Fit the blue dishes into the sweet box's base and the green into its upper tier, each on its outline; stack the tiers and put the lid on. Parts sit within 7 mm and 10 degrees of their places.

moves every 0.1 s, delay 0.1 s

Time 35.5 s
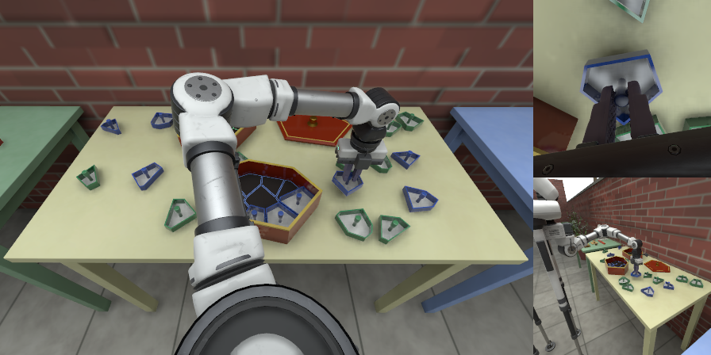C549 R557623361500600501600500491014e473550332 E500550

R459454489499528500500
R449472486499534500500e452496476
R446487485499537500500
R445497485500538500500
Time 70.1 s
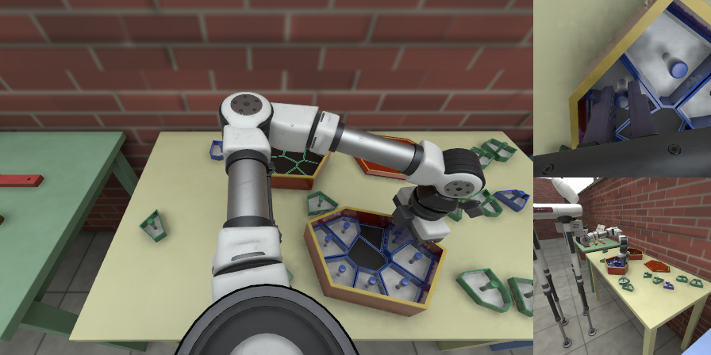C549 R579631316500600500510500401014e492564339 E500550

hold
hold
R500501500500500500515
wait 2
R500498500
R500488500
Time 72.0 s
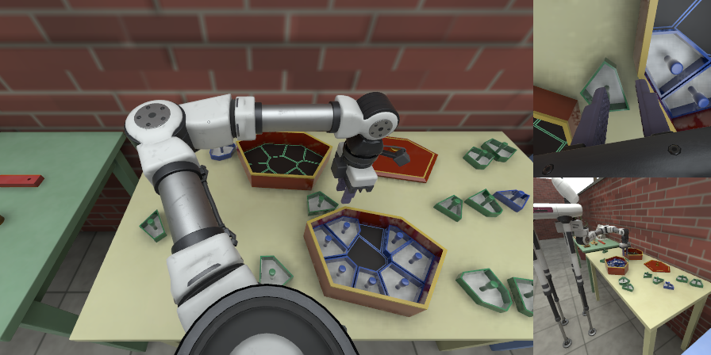C549 R545619341501600500510500400029e456562327 E500550

R450500536
R451500536
R451501536
R451500536
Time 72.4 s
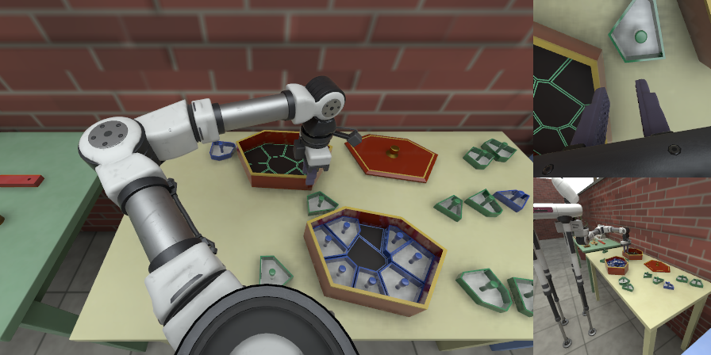C549 R525619356500600500510500400029e443563319 E500550

R451500536
R451500536
R451500536
R451500536501501500500
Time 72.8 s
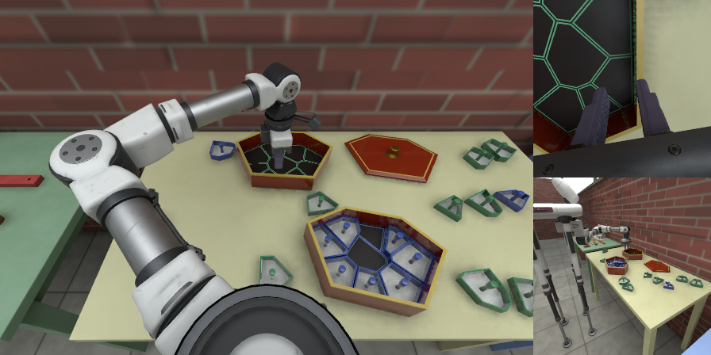C549 R505619370500600500510500400029e436564313 E500550

R451500536
R451501536
R451501536500500501500
R451501536
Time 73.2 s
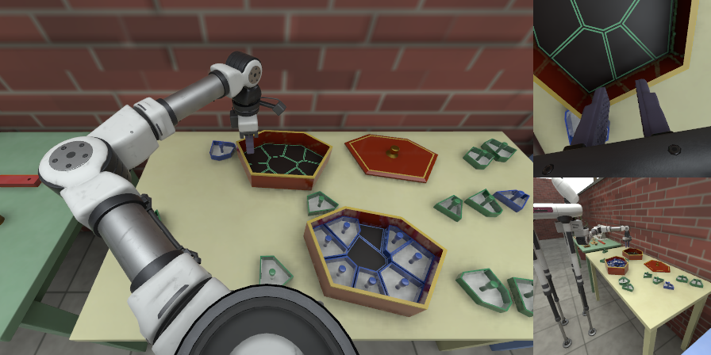C549 R485619385501600500509500400029e434565311 E500550

R453501535
R459509531
R467518525
R481523515
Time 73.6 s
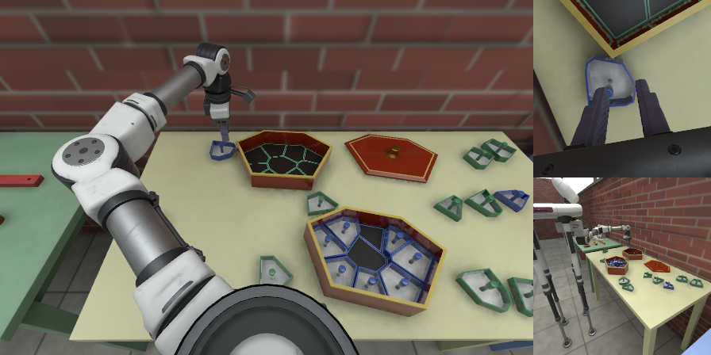C549 R465621400500600500509499400029e438568315 E500550

R491522507
R499514502
R500506501
hold
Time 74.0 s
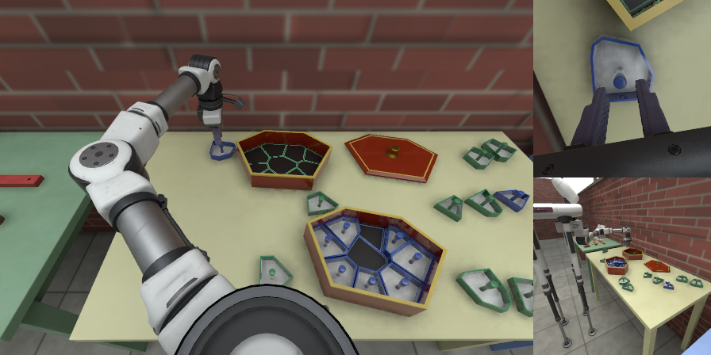C549 R461628402500600500509500400029e438570315 E500550

hold
hold
R500501500
R501504500
R501512500
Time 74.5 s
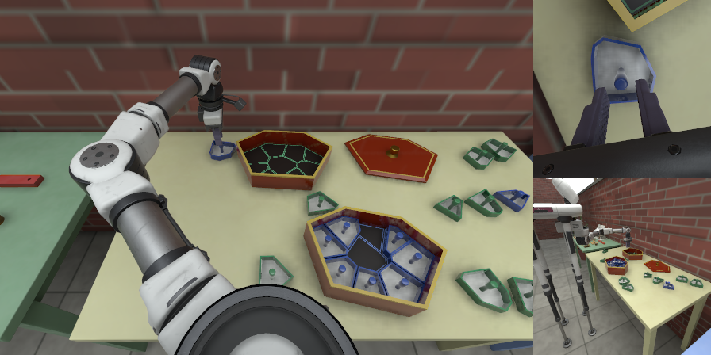C549 R461629403500600500509500400029e438571315 E500550

R501518501
R500518501
R500513501500500500471
R500507500
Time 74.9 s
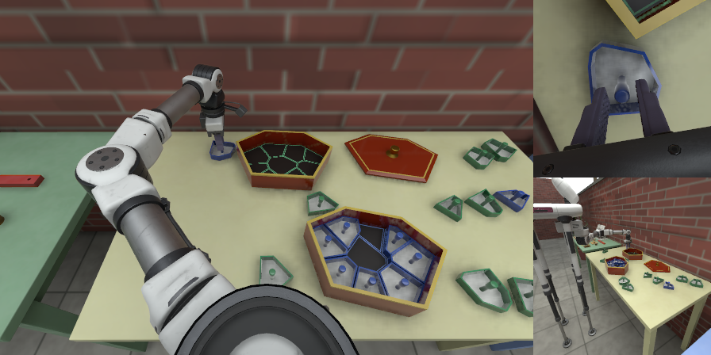C549 R461635403500600500509500400029e439574316 E500550

hold
hold
hold
R500500500
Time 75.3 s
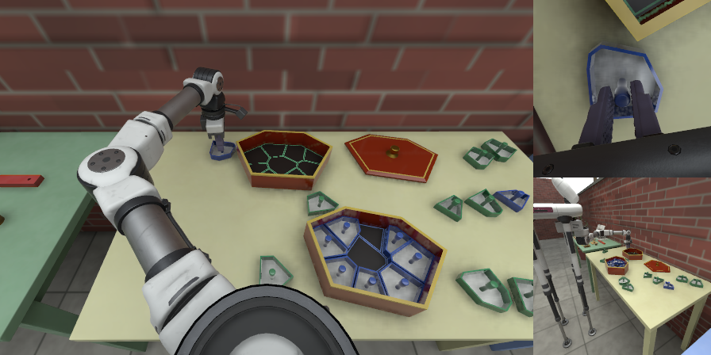C549 R461636403500600500509500400014e439574316 E500550

hold
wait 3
R500492500
R500481500
R500462500
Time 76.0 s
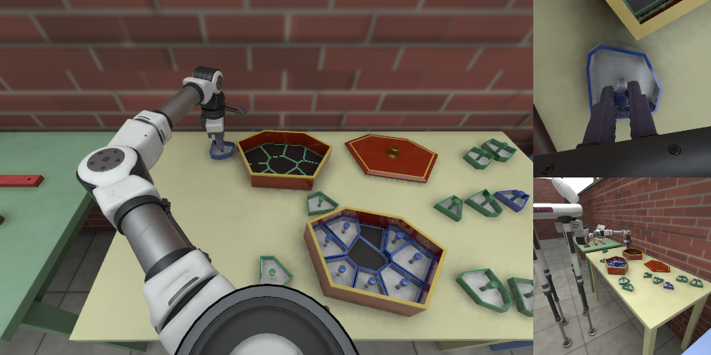C549 R461633403500600500509500400014e439573316 E500550

R501449499e501480500
R505446495500501500500e500478498
R511455489500502500500e498479496
R522472479500505500500
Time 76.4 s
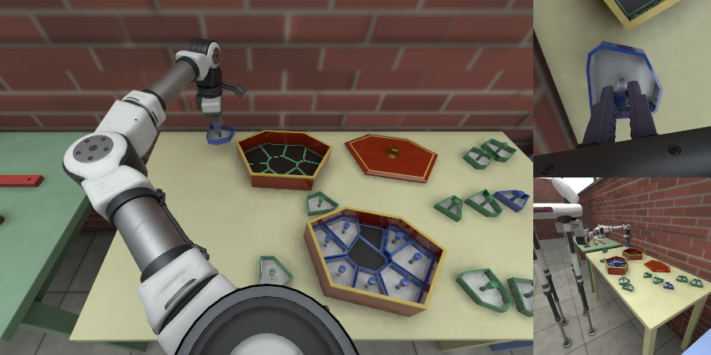C549 R463613401500600500508500400014e438564315 E500550

R532487470500507500500
R539496463500508500500
R542499460499508499500
R543500458499508499500
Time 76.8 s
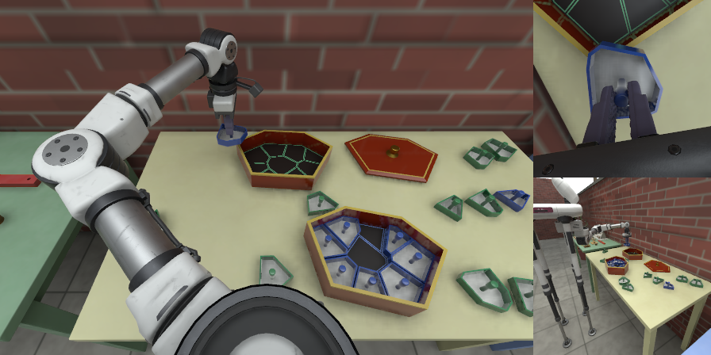C549 R478610387499600501497501400014e433561309 E500550

R543501458499508499500
R544500458500509500500
R544500458499509500500
R543500458499509500500
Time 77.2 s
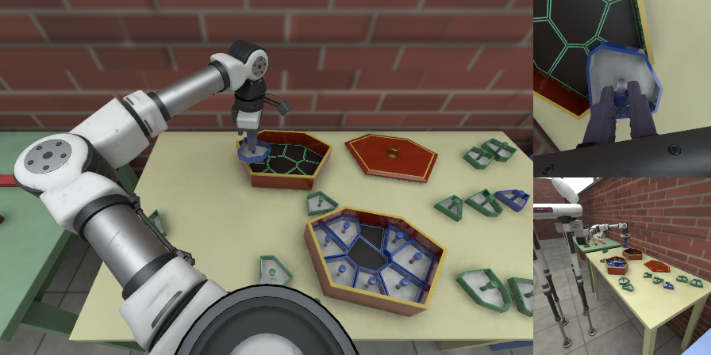C549 R495610370499600501485500401014e432560307 E500550

R543500458499508499500
R543500458500508499500
R544500458500509499500
R544500458500509500500
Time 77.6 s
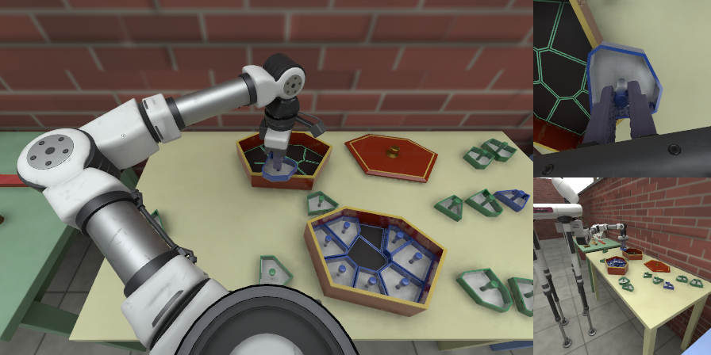C549 R512610354500600501474501403014e434559309 E500550

R543500459499509500500
R543500459499509500500
R543500459499508499500
R543499458500508499500
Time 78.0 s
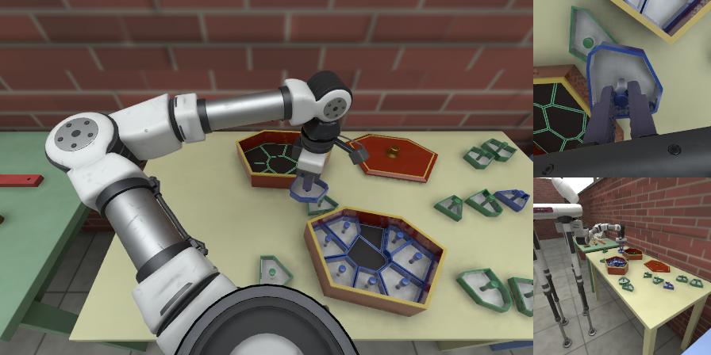C549 R529610337500600500462500407014e442557317 E500550

R543499459500509500500
R543500459500509500500e538495526
R543500459499508500500
R541502461500508499500
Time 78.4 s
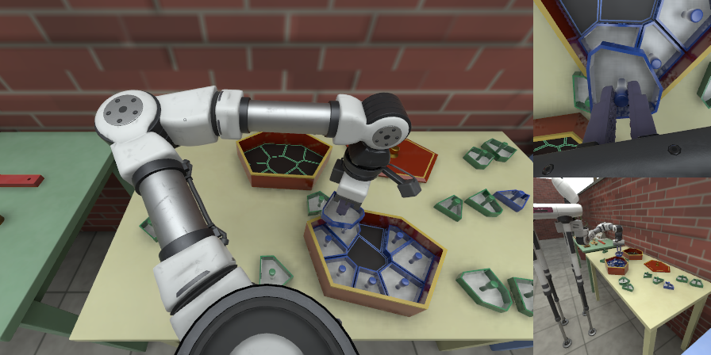C549 R544610322500600500453500412014e453555324 E500550

R537504464500508499500
R527506473500506500500
R518506483499503500500
R508504492
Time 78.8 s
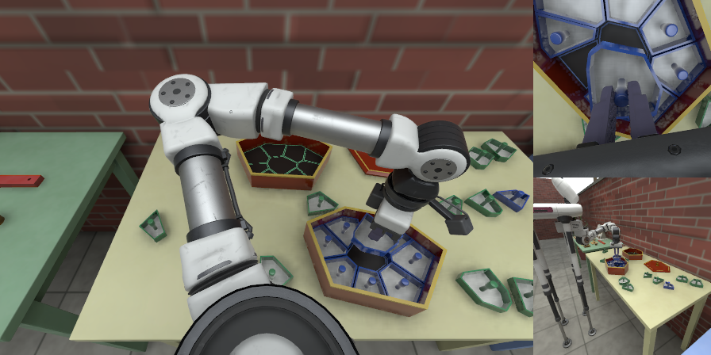C549 R558613309500600500445500417014e472553333 E500550

hold
hold
hold
R500505501500501500500
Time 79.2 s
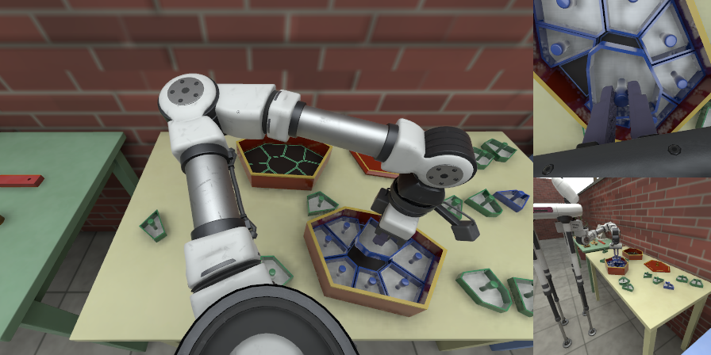C549 R559613308500600500445500417014e472553333 E500550

R501511500
R501516500
R500517500
R500517500
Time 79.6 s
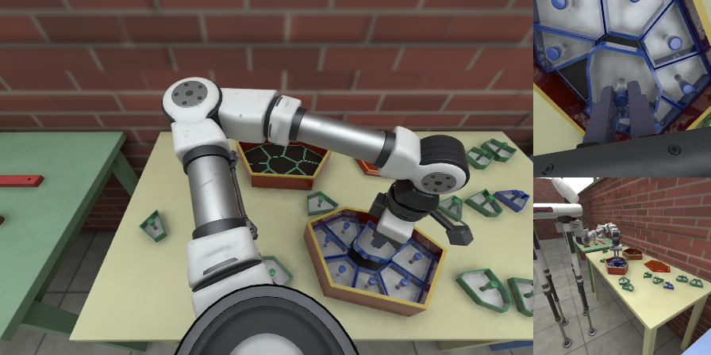C549 R559618308500600500444500417014e473556334 E500550

R500517500
R500517500
R500517500
R499516500
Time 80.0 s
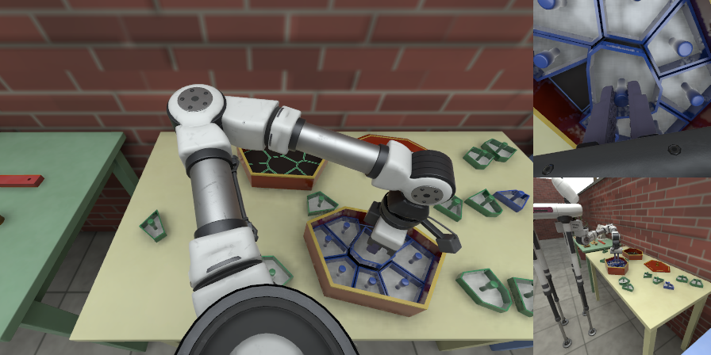C549 R559626308500600500444500417014e473559334 E500550

R499514499
R500511500
R500508500
hold
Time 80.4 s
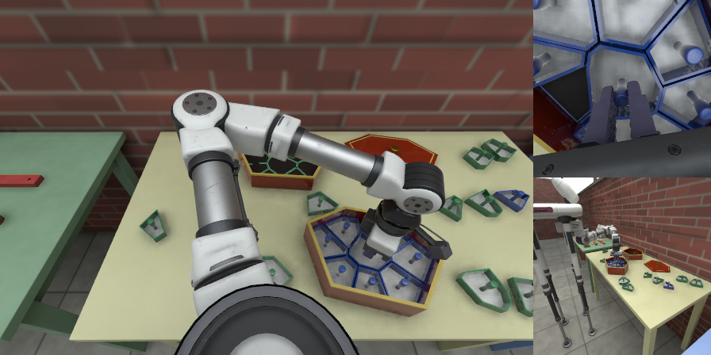C549 R559631308500600500444500417014e474561335 E500550

R500501500
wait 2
R500500500500500500514
R500501500
R500500500
